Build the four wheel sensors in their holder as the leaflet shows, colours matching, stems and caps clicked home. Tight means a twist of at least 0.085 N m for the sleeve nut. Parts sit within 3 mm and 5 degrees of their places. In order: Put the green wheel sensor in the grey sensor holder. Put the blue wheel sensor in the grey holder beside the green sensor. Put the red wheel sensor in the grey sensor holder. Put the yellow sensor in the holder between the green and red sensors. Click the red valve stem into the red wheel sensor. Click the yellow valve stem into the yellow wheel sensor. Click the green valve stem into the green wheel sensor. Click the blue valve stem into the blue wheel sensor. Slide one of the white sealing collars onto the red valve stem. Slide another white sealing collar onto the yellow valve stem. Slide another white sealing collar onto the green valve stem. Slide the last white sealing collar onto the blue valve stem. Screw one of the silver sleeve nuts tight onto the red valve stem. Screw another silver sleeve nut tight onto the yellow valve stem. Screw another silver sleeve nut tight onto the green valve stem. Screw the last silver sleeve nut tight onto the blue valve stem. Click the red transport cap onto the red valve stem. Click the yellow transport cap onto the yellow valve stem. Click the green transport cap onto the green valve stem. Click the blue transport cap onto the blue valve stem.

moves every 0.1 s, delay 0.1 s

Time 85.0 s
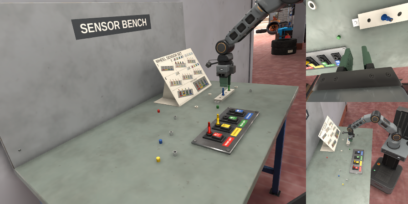C520 R586583509499600501564500577027e633486457

R520506550
R520508549500500500500
R520508549
R519508548
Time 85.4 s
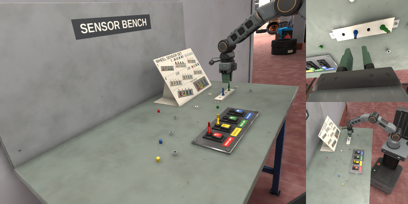C520 R596586531500600500564500577027e638497468

R515510539
R511512527
R506510515
R502506506
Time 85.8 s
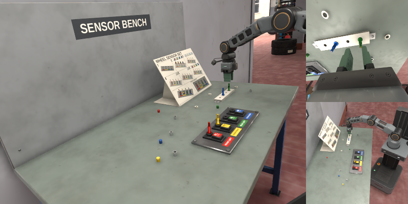C520 R603589547500600500564500576027e641513477

hold
hold
hold
hold
hold
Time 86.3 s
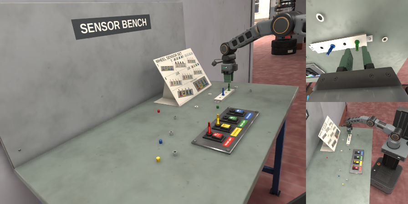C520 R605591550500600501564500576027e641516478

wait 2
R500501500
R500504500
R500509500
R500514500500501500500
R500518500
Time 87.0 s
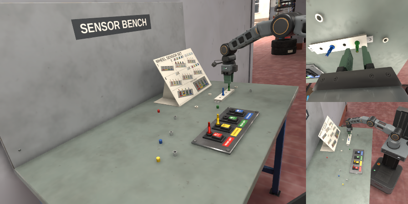C520 R605593550500600501564500576027e641517478

R500521499
R500519499
R500515500
R500509500
